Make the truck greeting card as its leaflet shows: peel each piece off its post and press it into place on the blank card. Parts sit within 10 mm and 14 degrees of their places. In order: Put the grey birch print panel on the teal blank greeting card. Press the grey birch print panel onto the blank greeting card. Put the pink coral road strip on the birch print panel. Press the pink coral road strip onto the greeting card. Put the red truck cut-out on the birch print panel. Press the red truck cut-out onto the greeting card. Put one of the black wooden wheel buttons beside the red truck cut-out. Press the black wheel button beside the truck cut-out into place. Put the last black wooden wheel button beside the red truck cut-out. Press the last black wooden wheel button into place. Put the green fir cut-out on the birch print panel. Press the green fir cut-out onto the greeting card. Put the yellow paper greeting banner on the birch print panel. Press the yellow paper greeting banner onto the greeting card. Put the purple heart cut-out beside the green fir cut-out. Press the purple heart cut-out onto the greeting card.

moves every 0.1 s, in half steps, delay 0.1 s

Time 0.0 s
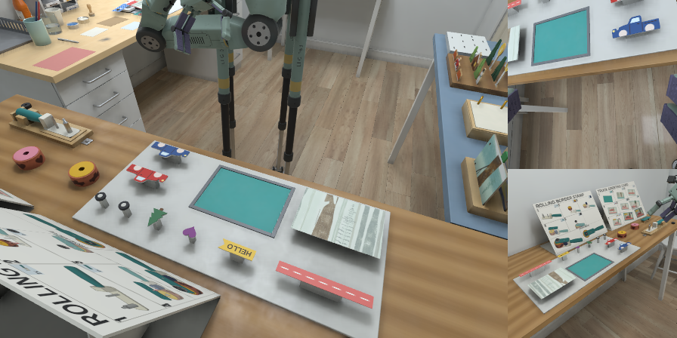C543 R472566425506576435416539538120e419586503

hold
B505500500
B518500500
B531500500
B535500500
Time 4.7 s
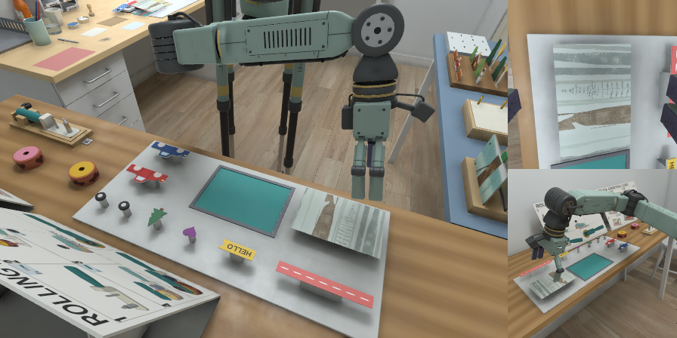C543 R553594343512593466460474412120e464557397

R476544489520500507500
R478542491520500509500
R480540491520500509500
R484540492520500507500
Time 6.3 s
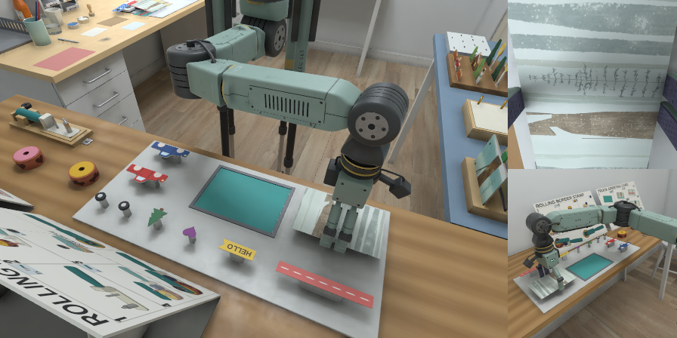C543 R544616339500600500461500408113e472565391

R500496500
R500488500
R490478504
R476468511
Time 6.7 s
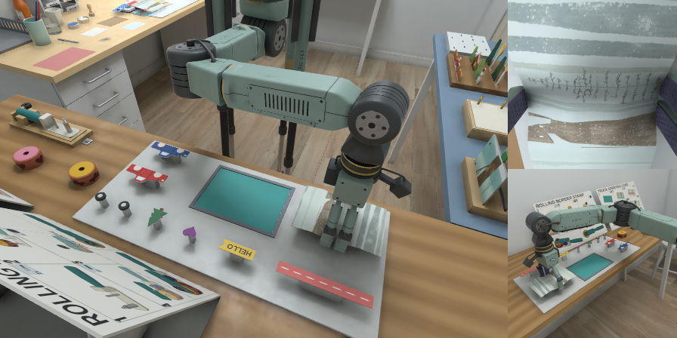C543 R544615338500600500461500408108e472565392

R451472521
R427488530
R413498534
R407502538
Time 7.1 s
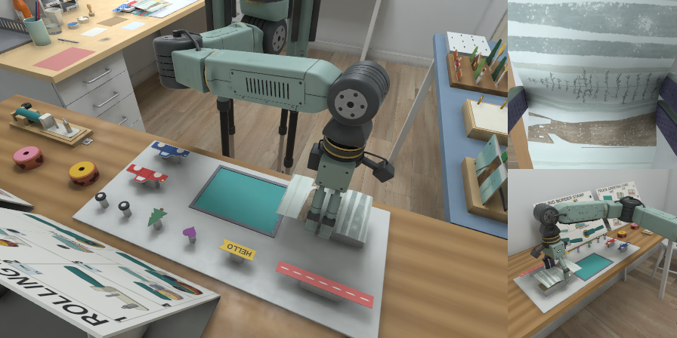C543 R534610342500600500461500408108e463562396

R407504538
R407504538
R411504536
R413504536
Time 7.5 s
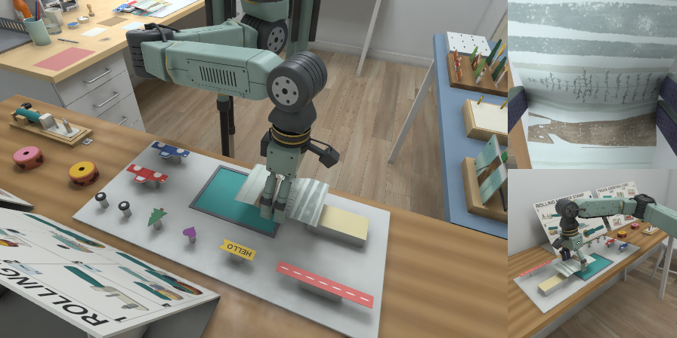C543 R514611351500600499461499408108e446564409

R427504530
R443502523
R466500515e483488526
Re494490510
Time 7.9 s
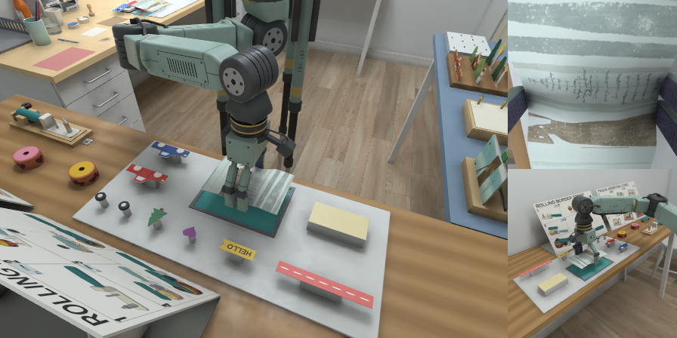C543 R498611357501600499461500408108e435565421

R498500500
hold
hold
R500506500
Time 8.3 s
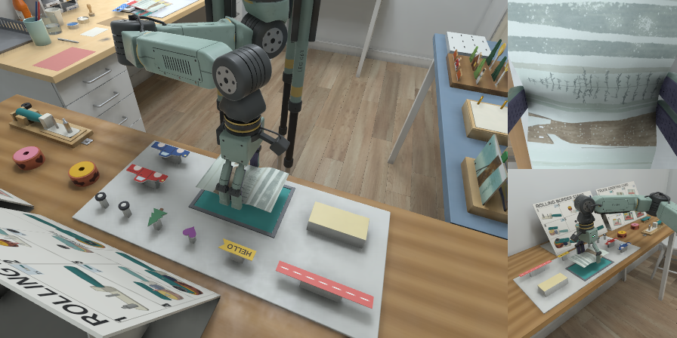C543 R497611358500600500461500408108e434564422

R500516500
R500522500
R500524500
R500524500
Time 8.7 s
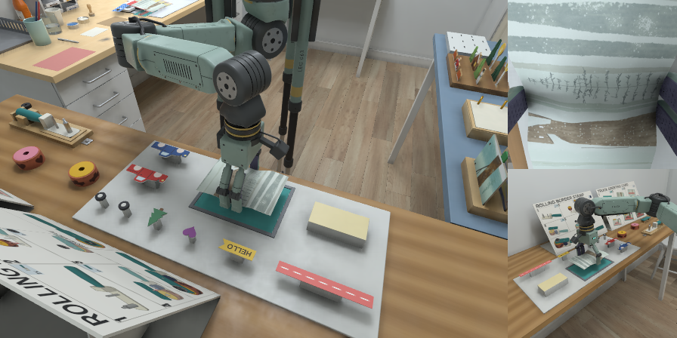C543 R497614358500600500461500408108e434565422

R500524500
R500522500
R500520500
R500514500
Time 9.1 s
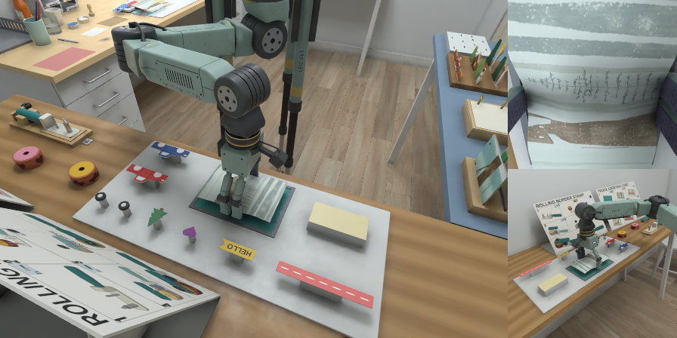C543 R497619358500600500461500408108e434568422

R500506500500500500512
R500502500
hold
hold
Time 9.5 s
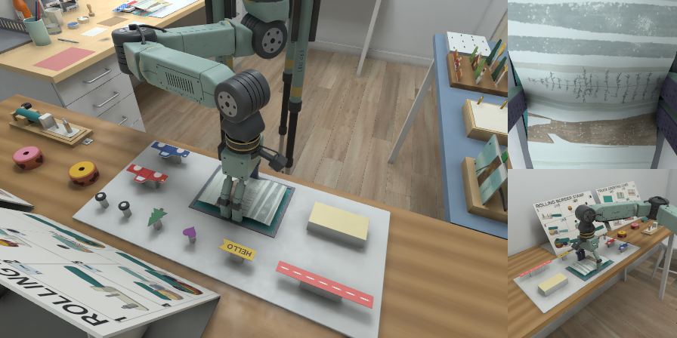C543 R497621358500600500461500408111e434569422

hold
R500488500
R500474500500500500460
R500474500500500500460
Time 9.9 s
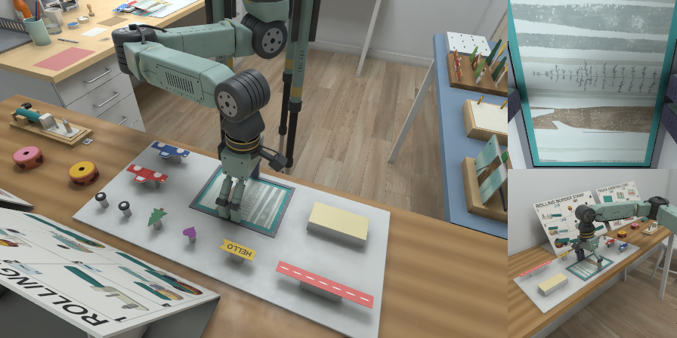C543 R497621358500600500461500408120e434568422

R500484500500500500460
R500494500500500500460
R500498500500500500460
R500500500500500500460
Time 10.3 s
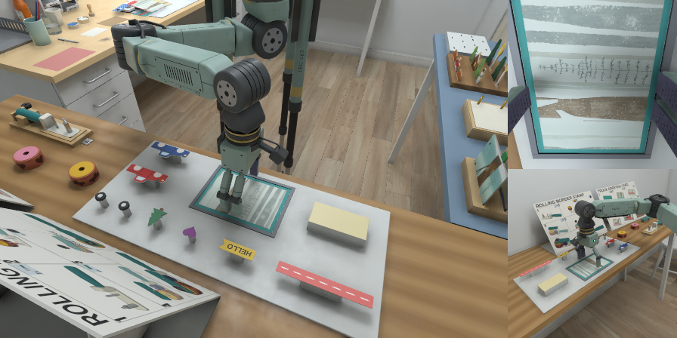C543 R497617358500600500461500408103e434566422

R500500500500500500460
R500500500500500500460
R500500500500500500460
R500500500500500500460
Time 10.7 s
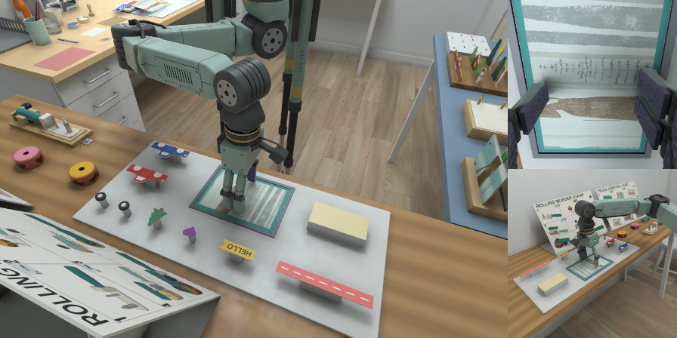C543 R497617358500600500461500408080e434566422

R500500500500500500460
R500500500500500500466
hold
hold
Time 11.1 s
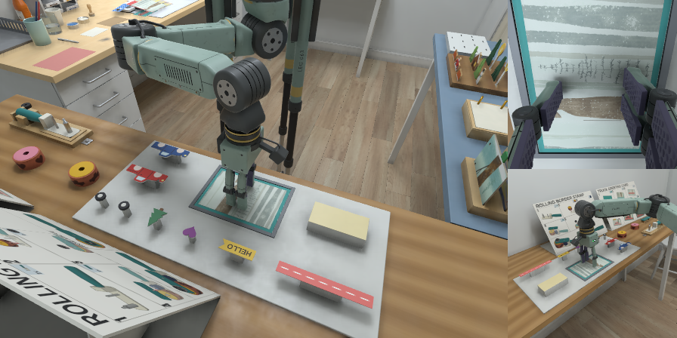C543 R497617358500600500461500408051e434566422

hold
hold
R500504500
R500510500
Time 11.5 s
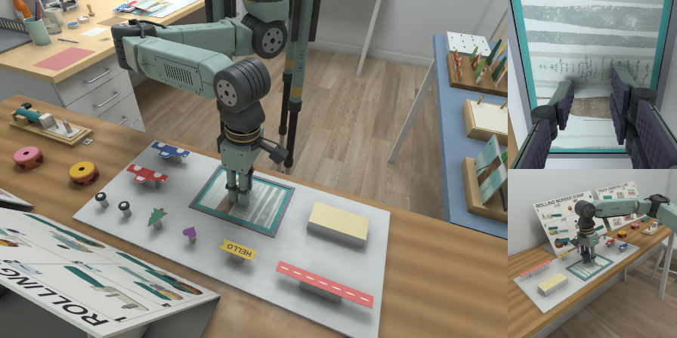C543 R497617358500600500461500408034e434566422

R500514500
R500512500
R500510500
hold
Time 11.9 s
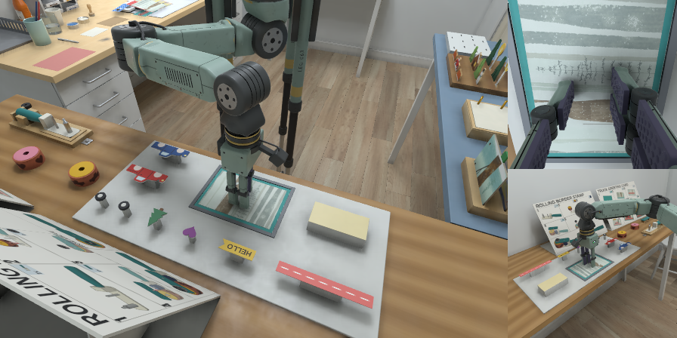C543 R497618358500600500461500408034e434567422

R500506500
R500500500
R500502500
R500508500
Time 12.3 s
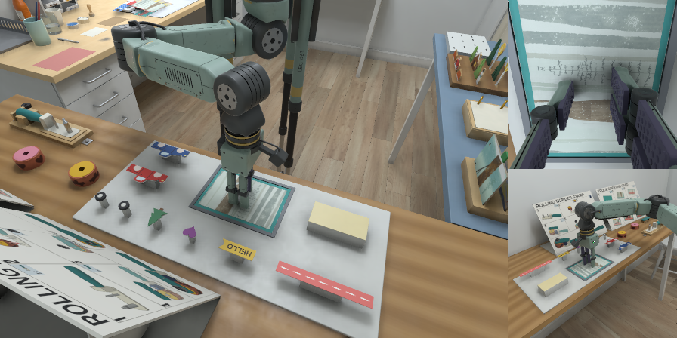C543 R497618358500600500461500408034e434567422

R500510500
hold
hold
R500498500
R500484500500500500497
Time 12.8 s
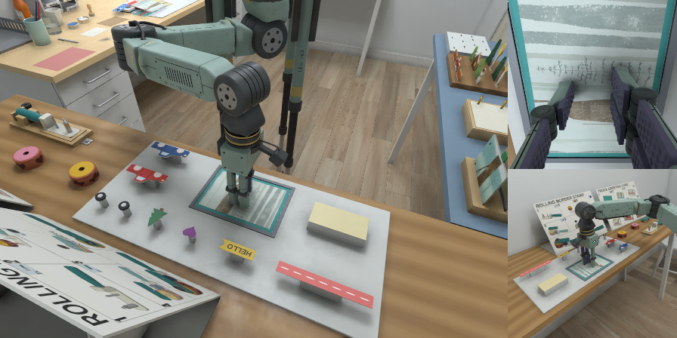C543 R497618358500600500461500408034e434567422

R502458498494500500500
R506438494486500498500
R521434473480500497500
R537442449474500497500
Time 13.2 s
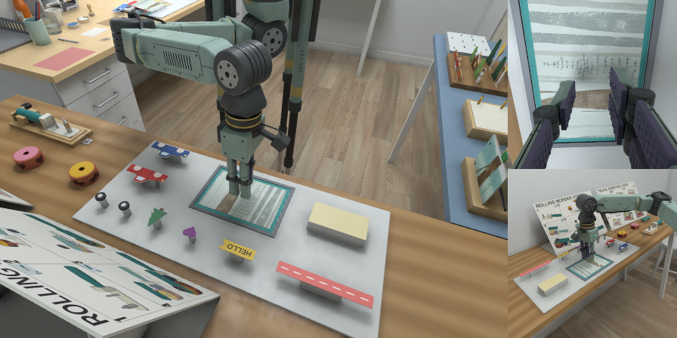C543 R498609357501600493461494408032e434563424

R550462429472500497500
R556482423472500495500
R558494418472500495500
R558500418472500497500
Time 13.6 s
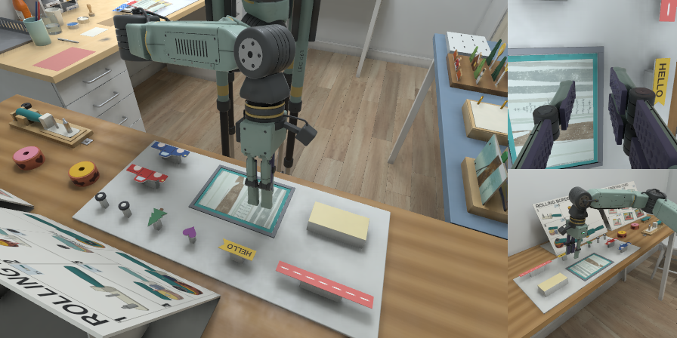C543 R509601342504596473461477411032e439560418

R558502418476500497500
R558504418480500497500
R556504419
R556502421
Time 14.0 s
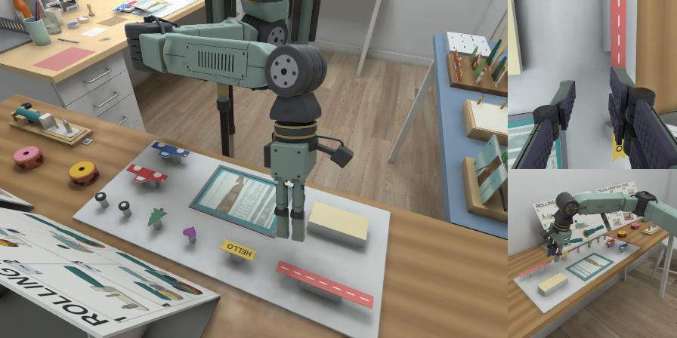C543 R521602324506591459460464415032e448560408

R546502433
R533502451
R517502474
hold
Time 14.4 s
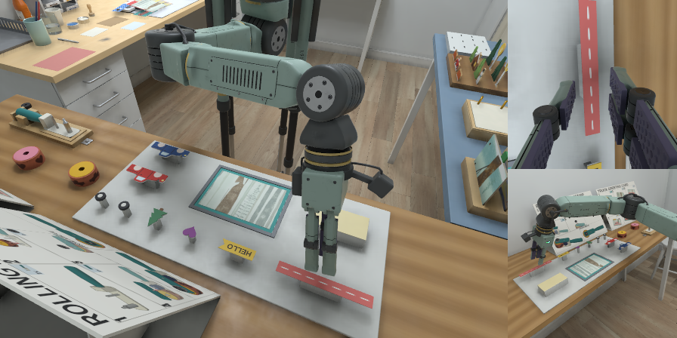C543 R530602311506591459460464416032e460560398

R498500500498500500500
R498500500
R500502498502500500500
R502512492516500502500
